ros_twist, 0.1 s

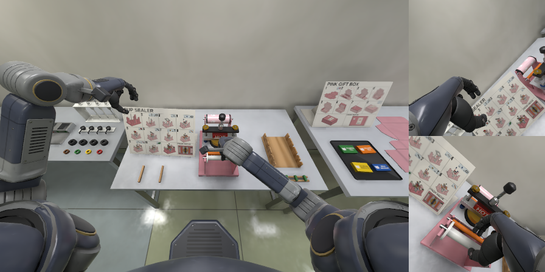R 436 -83 950, 0 1 -100, 100 0 0, 34, tips 15 22 124, 24 71 125, 6 71 125, -10 40 65, -22 39 58. L 502 271 1191, 25 -7 -97, -93 26 -26, 44, tips 15 -17 124, 24 -76 125, 6 -76 125, -10 -40 66, -21 -40 59. Base. Head 0 52. Camera 108 1 1509, 61 0 -79, 0 -100 0

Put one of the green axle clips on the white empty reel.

right_twist: {linear: {x: 0.001, y: 0.001, z: 0.154}, angular: {x: 0.00, y: 0.00, z: 0.00}}
right_gripper: {position: 0.034}
right_thumb: {thumb_x: 0.000, thumb_y: 0.000, thumb_z: 0.000}
right_index: {index_x: 0.000, index_y: 0.000, index_z: 0.000}
right_middle: {middle_x: 0.000, middle_y: 0.000, middle_z: 0.000}
right_ring: {ring_x: 0.000, ring_y: 0.000, ring_z: 0.000}
right_little: {little_x: 0.000, little_y: 0.000, little_z: 0.000}
left_twist: {linear: {x: 0.000, y: 0.000, z: 0.000}, angular: {x: 0.00, y: 0.00, z: 0.00}}
left_gripper: {position: 0.044}
left_thumb: {thumb_x: 0.000, thumb_y: 0.000, thumb_z: 0.000}
left_index: {index_x: 0.000, index_y: 0.000, index_z: 0.000}
left_middle: {middle_x: 0.000, middle_y: 0.000, middle_z: 0.000}
left_ring: {ring_x: 0.000, ring_y: 0.000, ring_z: 0.000}
left_little: {little_x: 0.000, little_y: 0.000, little_z: 0.000}
cmd_vel: {linear: {x: 0.000, y: 0.000}, angular: {z: 0.00}}
head: {pan: 0.00, tilt: 0.00}
